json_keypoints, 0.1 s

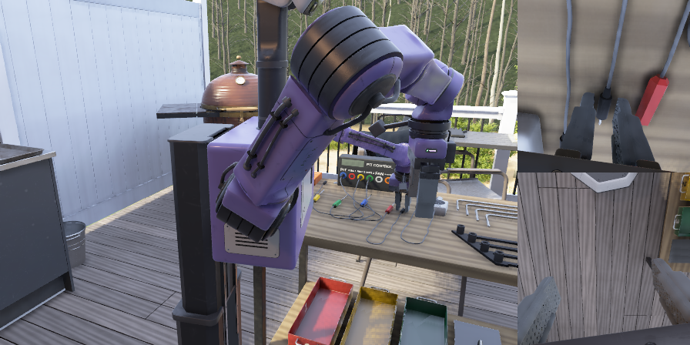R 350 -79 299, 0 0 -100, 0 100 0, 94. L 415 592 25, 7 19 -98, -94 33 0, 21. Base. Camera 219 -807 563, -23 93 -29, 97 24 -1
{"right": {"points": [350.1, -79.2, 418.5, 350.1, -136.2, 298.6, 350.1, -22.2, 298.5]}, "left": {"points": [407.1, 568.3, 142.2, 395.5, 598.5, 24.8, 434.5, 584.8, 24.7]}, "base": [0.0, 0.0, 0.000]}

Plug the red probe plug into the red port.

{"right": {"points": [349.8, -79.6, 418.6, 349.8, -136.6, 298.6, 349.7, -22.6, 298.6]}, "left": {"points": [406.7, 569.5, 133.0, 395.5, 599.9, 15.6, 434.4, 586.1, 15.6]}}
